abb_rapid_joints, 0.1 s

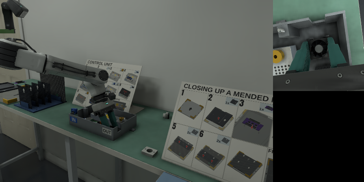R joints 74 87 -108 76 -114 62 73, 815 -395 31, 21 -37 -91, -87 -50 0, 39. Torso joints 448. Base. Camera 531 -1189 452, 44 85 -29, 89 -45 1
MoveAbsJ [74.1,86.6,-108.4,76.0,-114.2,61.5,72.8], vmax, fine, tool0;
g_MoveTo 38.7;
Set_torso [448.0];
Set_base [0.0,0.0,0.0];

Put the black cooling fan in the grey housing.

MoveAbsJ [74.0,86.6,-108.5,76.0,-114.3,61.5,72.8], vmax, fine, tool0;
g_MoveTo 53.7;
